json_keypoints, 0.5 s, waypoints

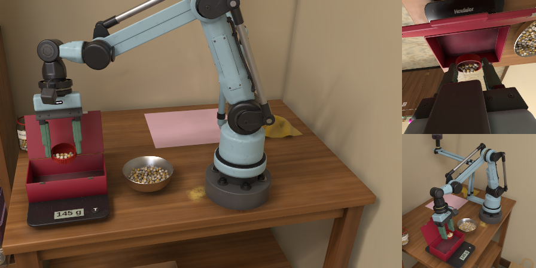R 392 -66 939, -2 27 -96, -100 -7 0, 53. Camera 335 819 1450, -24 -84 -48, -97 25 5
{"arm": {"points": [394.1, -97.4, 1054.8, 428.6, -63.0, 939.2, 356.0, -68.1, 939.0]}}

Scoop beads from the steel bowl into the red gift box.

{"arm": {"points": [388.6, -24.9, 1049.0, 422.9, -56.7, 934.1, 360.2, -61.1, 933.8]}}
